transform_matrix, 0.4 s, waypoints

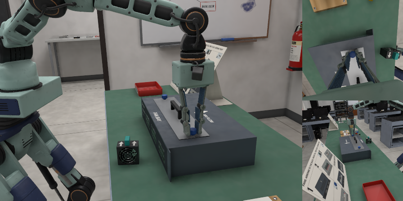R 649 -155 28, 1 -2 -100, -91 -41 0, 20. Camera 657 -832 332, -17 93 -32, 99 16 -4
matrix: 0.406 -0.914 0.006 0.649 -0.914 -0.406 -0.017 -0.155 0.018 0.001 -1.000 0.028; gripper: 0.020

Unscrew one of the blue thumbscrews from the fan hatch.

matrix: 0.779 -0.627 -0.001 0.648 -0.627 -0.779 -0.011 -0.154 0.006 0.009 -1.000 0.026; gripper: 0.011
